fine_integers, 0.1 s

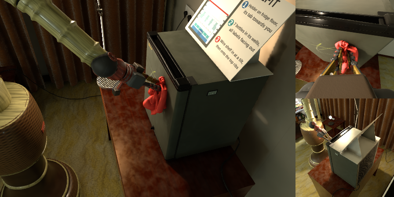R 743 -139 1164, 71 29 -64, 38 -92 0, 14. Base. Camera 561 -840 1780, 15 71 -69, 98 -17 5
74304,-13904,116402,-26555,-5302,-12379,1417,0,0,0

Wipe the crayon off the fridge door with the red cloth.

73991,-8184,116162,-26535,-5381,-12438,839,-1,11,5
